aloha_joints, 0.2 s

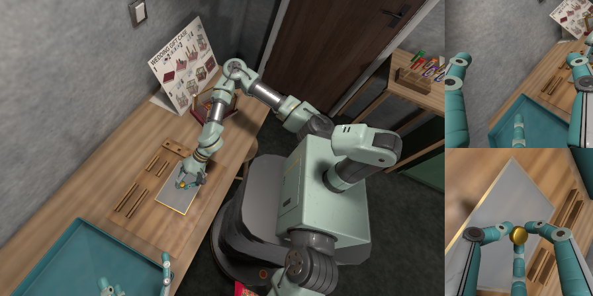R joints 93 31 -111 123 -140 51 -85, 459 5 49, 30 52 -80, 95 -9 30, 22, tips 0 -18 146, 16 9 146, -17 10 147. L joints 19 46 32 119 -103 87 -142, 459 338 321, 68 -73 -7, -73 -68 -10, 142, tips 0 82 147, 71 -41 147, -71 -41 147. Torso joints 279. Camera 332 302 928, 1 -50 -86, -96 -24 13
[0.339, 0.807, 0.559, 2.073, -1.793, 1.524, -2.474, 1.00, 0.000, 0.082, 0.147, 0.071, -0.041, 0.147, -0.071, -0.041, 0.147, 1.622, 0.546, -1.942, 2.146, -2.451, 0.882, -1.480, 0.15, 0.000, -0.018, 0.146, 0.016, 0.009, 0.146, -0.017, 0.010, 0.147, 0.279]

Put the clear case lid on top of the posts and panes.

[0.338, 0.807, 0.560, 2.073, -1.792, 1.524, -2.474, 1.00, 0.000, 0.082, 0.147, 0.071, -0.041, 0.147, -0.071, -0.041, 0.147, 1.701, 0.568, -1.923, 2.183, -2.371, 0.906, -1.502, 0.05, 0.000, -0.010, 0.143, 0.005, 0.003, 0.141, -0.005, 0.003, 0.141, 0.279]
